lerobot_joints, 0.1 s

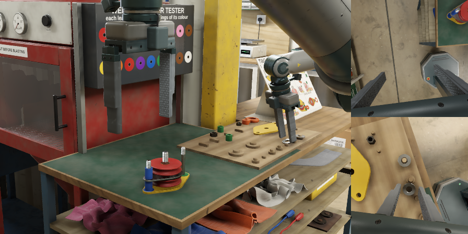R joints 85 68 -98 119 -100 95 -7, 458 -438 35, -13 -22 -97, -87 50 0, 46. L joints -10 116 23 125 118 -84 42, 409 417 283, 0 0 -100, 0 -100 0, 128. Torso joints 733. Base. Camera -68 985 474, 56 -79 -25, -81 -58 2
{"right_j1.pos": 85.3, "right_j2.pos": 67.7, "right_j3.pos": -97.9, "right_j4.pos": 119.4, "right_j5.pos": -99.6, "right_j6.pos": 94.9, "right_j7.pos": -7.4, "right_grip.pos": 36, "left_j1.pos": -9.9, "left_j2.pos": 116.0, "left_j3.pos": 23.1, "left_j4.pos": 125.3, "left_j5.pos": 117.6, "left_j6.pos": -84.4, "left_j7.pos": 41.6, "left_grip.pos": 100, "t1.pos": 733.0, "forward.pos": 0.0, "left.pos": 0.0, "turn_left.pos": 0.0}

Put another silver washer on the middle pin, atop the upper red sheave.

{"right_j1.pos": 84.2, "right_j2.pos": 67.6, "right_j3.pos": -98.2, "right_j4.pos": 119.2, "right_j5.pos": -100.7, "right_j6.pos": 93.8, "right_j7.pos": -7.3, "right_grip.pos": 36, "left_j1.pos": -9.9, "left_j2.pos": 116.0, "left_j3.pos": 23.1, "left_j4.pos": 125.3, "left_j5.pos": 117.6, "left_j6.pos": -84.5, "left_j7.pos": 41.6, "left_grip.pos": 100, "t1.pos": 733.1, "forward.pos": 0.0, "left.pos": -0.2, "turn_left.pos": 0.0}
